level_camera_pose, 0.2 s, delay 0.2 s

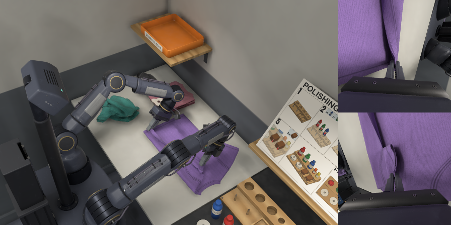R 192 1365 1012, -39 88 -26, 74 47 49, 3. L -57 1372 1224, -56 74 -37, -62 -67 -41, 4. Base. Camera 1404, 2 72 70, 100 -3 0
R548841503461588474574547549003 L486843556444574463438433459004 B500500500

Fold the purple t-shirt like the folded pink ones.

R547841502461588474574547549003 L486843556444574463438433459002
